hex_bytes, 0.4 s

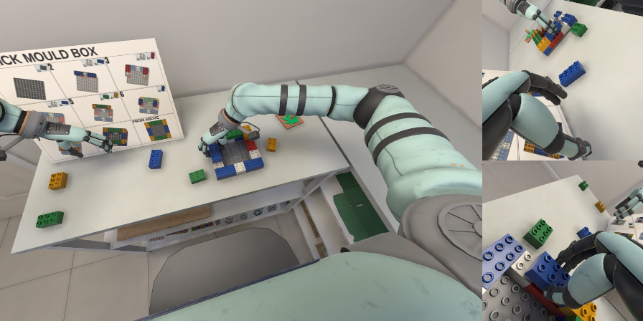R -64 479 297, -1 100 -2, -95 -1 -31, 26, tips 12 21 104, 20 59 105, 5 59 105. L -404 443 265, 0 100 0, -95 0 -30, 62, tips 13 -2 104, 20 -77 105, 6 -77 105. Base. Head -15 53. Camera 529, 4 87 49, 100 -4 0

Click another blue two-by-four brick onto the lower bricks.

802800833800800800DE98008008008008008008008008008008008008008008003A5800800800800800800800800800800800800800800
